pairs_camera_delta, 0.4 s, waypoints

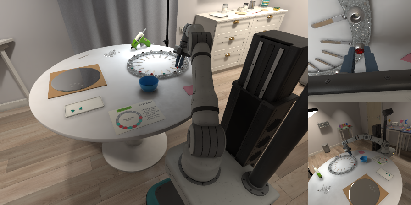R 158 -241 1117, -27 90 34, 73 42 -55, 17. Base. Camera 557, -2 -79 -62

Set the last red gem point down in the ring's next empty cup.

position x=-2 y=+1 z=+1 rotation rx=+0.1 ry=+0.1 rz=-0.1 grip=-4 | base forward=+0 left=+0 turn_left=+0.0
